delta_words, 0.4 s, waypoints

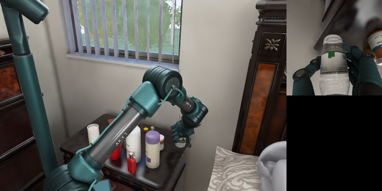R 206 703 1004, -9 81 58, -99 -2 -13, 56, tips 0 -40 144, 35 29 147, 12 36 147, -12 33 147, -35 22 145. Camera 1508, -1 41 91, 100 2 0

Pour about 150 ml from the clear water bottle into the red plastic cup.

R left 4 up 45 tipaway 0 close 15t500517497i500495499m500492499r500491499l500500501
